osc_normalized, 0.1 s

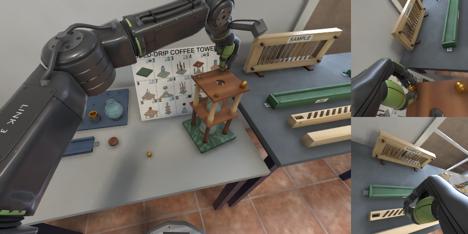R 522 -481 1094, -1 0 -100, 94 -35 -1, 0, tips 15 41 123, 18 52 125, 7 44 68, -10 41 61, -22 40 55. L 591 -156 1007, 3 -2 -100, -79 61 -4, 10, tips 15 -35 124, 24 -59 125, 6 -61 125, -10 -41 57, -22 -41 52. Base. Camera 101 -2 1304, 66 2 -75, 2 -100 0

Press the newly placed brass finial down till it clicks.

[0.000, 0.000, 0.000, 0.000, 0.000, 0.000, 1.00, 0.000, 0.000, 0.000, 0.000, 0.000, 0.000, 0.000, 0.000, 0.000, 0.000, 0.000, 0.000, 0.000, 0.000, 0.000, -0.001, 0.000, -0.006, 0.000, 0.000, 0.000, 1.00, 0.000, 0.000, 0.000, 0.000, 0.000, 0.000, 0.000, 0.000, 0.000, 0.000, 0.000, 0.000, 0.000, 0.000, 0.000, 0.000, 0.000, 0.000]
